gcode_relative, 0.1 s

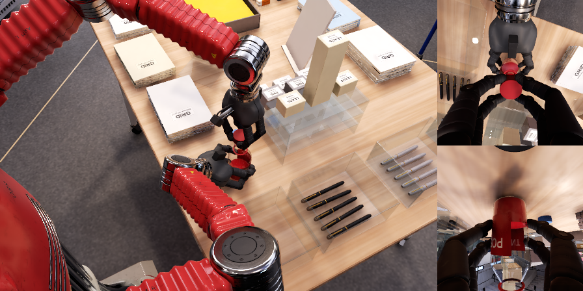R 579 69 859, 77 17 -61, -21 98 0, 51, tips 19 -33 146, 18 34 146, -18 32 146, -18 -32 146. L 580 69 986, 1 1 -100, -24 97 0, 13, tips 20 14 146, 18 -14 146, -18 -12 145, -18 15 145. Camera 279 -392 1695, 27 53 -81, 89 -46 0

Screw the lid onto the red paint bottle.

T1 G91 G1 X0.0 Y0.0 Z0.0 A0.0 B0.0 C0.0 S36.7
T2 G91 G1 X0.1 Y-0.1 Z-3.7 A-0.5 B0.1 C0.0 S0.0
